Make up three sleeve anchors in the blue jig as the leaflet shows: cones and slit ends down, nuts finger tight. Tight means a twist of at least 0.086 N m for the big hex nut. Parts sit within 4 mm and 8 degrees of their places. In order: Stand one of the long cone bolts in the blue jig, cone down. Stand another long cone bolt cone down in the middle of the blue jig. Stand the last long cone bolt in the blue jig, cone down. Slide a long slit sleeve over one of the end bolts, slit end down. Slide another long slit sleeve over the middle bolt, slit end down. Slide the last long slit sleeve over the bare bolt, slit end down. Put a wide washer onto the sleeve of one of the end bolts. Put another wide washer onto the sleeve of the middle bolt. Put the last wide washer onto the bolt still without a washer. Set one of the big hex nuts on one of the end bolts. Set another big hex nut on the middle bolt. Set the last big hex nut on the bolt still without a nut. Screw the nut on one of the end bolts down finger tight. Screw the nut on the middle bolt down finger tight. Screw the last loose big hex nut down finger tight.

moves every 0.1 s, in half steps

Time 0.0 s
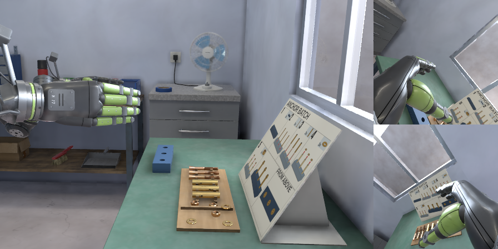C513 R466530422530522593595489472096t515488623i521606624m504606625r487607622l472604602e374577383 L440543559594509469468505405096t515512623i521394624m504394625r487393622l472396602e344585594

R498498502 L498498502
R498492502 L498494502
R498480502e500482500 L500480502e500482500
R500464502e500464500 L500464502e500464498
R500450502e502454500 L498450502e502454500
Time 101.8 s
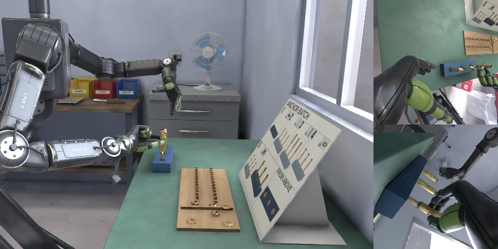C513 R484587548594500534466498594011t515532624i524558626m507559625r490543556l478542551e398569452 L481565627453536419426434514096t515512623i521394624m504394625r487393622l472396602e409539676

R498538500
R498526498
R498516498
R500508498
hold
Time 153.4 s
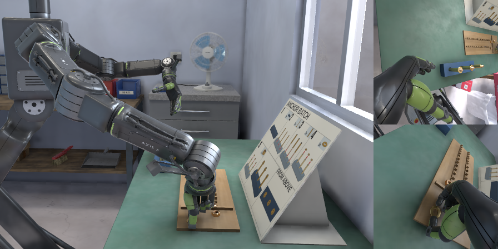C513 R510610454500600499499501600012t517527606i518564608m506543574r490540566l479539559e447534444 L481565627453536419426434514096t515512623i521394624m504394625r487393622l472396602e409539676

Rt500503500i500496501
Rt500501500i500499500
Rt500502499i500498499r500500499
R498494500t500503498i500496498m500500497r500500497l500500498
R498488502l501500497
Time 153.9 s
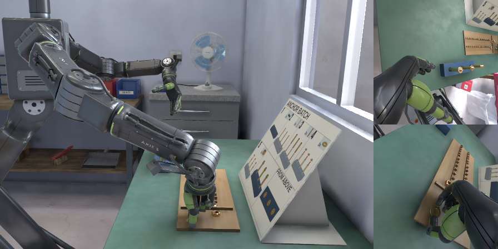C513 R510609454499600499499501600011t517528607i517564608m506543572r490540564l479539558e447534443 L481565627453536419426434514096t515512623i521394624m504394625r487393622l472396602e409539676

R498484502t500504498i501494498m500500497r500500497
R498480500m500500497r500500497l501501497
R498468502m500500497r500500497
R498460502
R498460502m500500497r500501497l500501498
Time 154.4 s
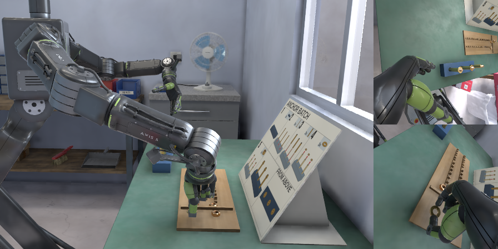C513 R510602454500600499499501600011t517528607i518564608m506543568r490540560l479540555e445530441 L481565627453536419426434514096t515512623i521394624m504394625r487393622l472396602e409539676

R498464502
R498476502
Rt500503498m500501498r500501499l500501499
hold
hold
R493490524500496490500
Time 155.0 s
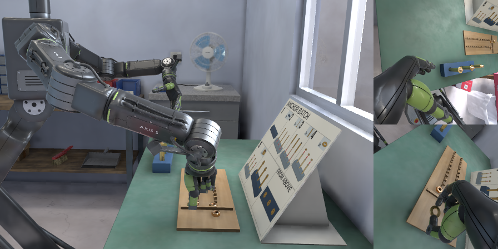C513 R510599454500600499499501600011t517528607i518564608m506544564r490542558l478541552e444528439 L481565627453536419426434514096t515512623i521394624m504394625r487393622l472396602e409539676

R484482551499494482500
R474472575497492474500
R469468591497492468500
R467466599497490466500
R467466601497490466500
